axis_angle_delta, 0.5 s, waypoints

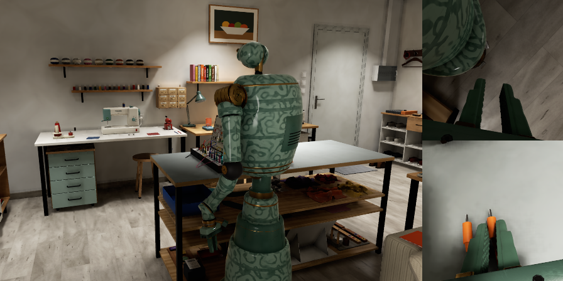R 259 -486 816, 35 68 -65, 88 -47 -1, 11. L 106 259 554, -19 0 -98, -1 100 0, 20. Base. Camera -823 1432 1404, 62 -76 -20, -78 -63 1

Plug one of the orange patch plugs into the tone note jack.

right position: -0.2 -0.4 1.7; rotation: -0.90 0.31 -0.32 1.5; gripper: 0.0
left position: 0.0 0.0 0.0
